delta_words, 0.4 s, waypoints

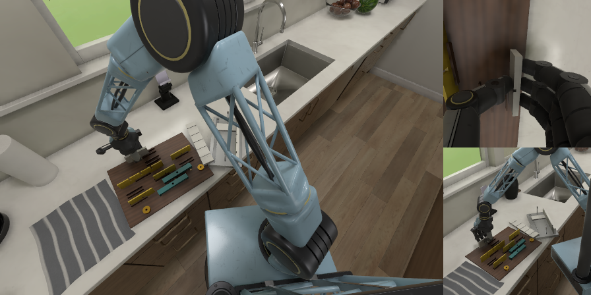R -393 701 438, -14 98 15, -57 -20 79, 4, tips 0 -17 175, 30 10 177, 0 10 177, -30 10 176. Camera 1677, 0 83 56, 100 0 0

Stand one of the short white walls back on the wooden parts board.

R left 1 down 11 away 1 tipaway 0 close 4t500526487i500487494m500487494r500487494
